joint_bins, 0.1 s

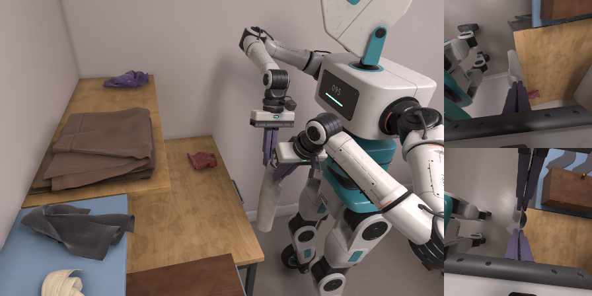R joints 109 17 -99 112 -80 64 0, 369 59 1032, 9 29 -95, 99 4 10, 3. L joints 60 60 -47 132 -87 84 158, 366 139 1035, 12 -45 -88, 99 5 11, 3. Torso joints 403. Base. Camera 677 756 1575, -18 -81 -55, -98 20 3

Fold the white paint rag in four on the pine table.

128 128 128 128 128 128 128 8 128 128 128 128 128 128 128 6 128 128 128 128
